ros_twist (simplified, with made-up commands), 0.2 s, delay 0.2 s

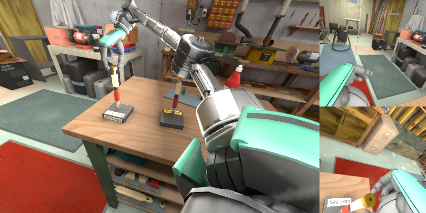R 559 -355 1167, 0 0 -100, 12 99 0, 19, tips 14 23 124, 15 71 126, 6 44 74, -10 41 66, -21 39 60. L 449 54 1235, 38 -65 -66, -91 -38 -15, 96, tips 15 12 123, 21 -106 124, 4 -106 125, -13 -107 122, -28 -104 102. Base. Head -52 30. Camera 110 -71 1320, 47 -68 -56, -78 -62 9

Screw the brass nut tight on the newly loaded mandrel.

right_twist: {linear: {x: -0.001, y: 0.002, z: 0.000}, angular: {x: 0.00, y: -0.01, z: 0.03}}
right_gripper: {position: 0.019}
right_thumb: {thumb_x: 0.000, thumb_y: 0.000, thumb_z: 0.000}
right_index: {index_x: 0.000, index_y: 0.000, index_z: 0.000}
right_middle: {middle_x: 0.000, middle_y: 0.000, middle_z: 0.000}
right_ring: {ring_x: 0.000, ring_y: 0.000, ring_z: 0.000}
right_little: {little_x: 0.000, little_y: 0.000, little_z: 0.000}
left_twist: {linear: {x: 0.000, y: 0.000, z: 0.000}, angular: {x: 0.00, y: 0.00, z: 0.00}}
left_gripper: {position: 0.096}
left_thumb: {thumb_x: 0.000, thumb_y: 0.000, thumb_z: 0.000}
left_index: {index_x: 0.000, index_y: 0.000, index_z: 0.000}
left_middle: {middle_x: 0.000, middle_y: 0.000, middle_z: 0.000}
left_ring: {ring_x: 0.000, ring_y: 0.000, ring_z: 0.000}
left_little: {little_x: 0.000, little_y: 0.000, little_z: 0.000}
cmd_vel: {linear: {x: 0.000, y: 0.000}, angular: {z: 0.00}}
head: {pan: 0.00, tilt: 0.00}
